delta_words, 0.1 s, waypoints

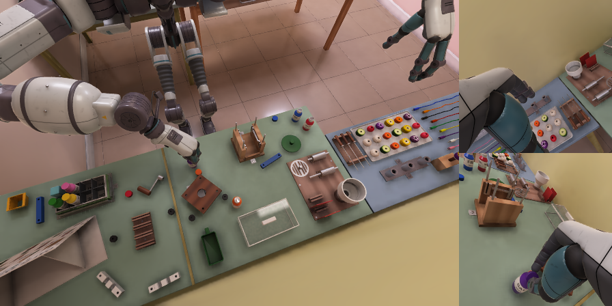R -145 679 306, 0 100 -1, 90 0 -43, 2, tips 20 43 152, 24 77 155, 8 54 93. L 524 441 522, 0 100 0, -27 0 96, 119, tips 22 14 152, 30 -130 154, 6 -130 154. Base. Camera 767, 0 91 42, 100 0 0

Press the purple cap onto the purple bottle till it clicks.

R left 1 down 11 near 1 tipaway 0 open 1t501497501i500498500m500500500 L right 1 down 1 near 2 tipaway 0 B500500500
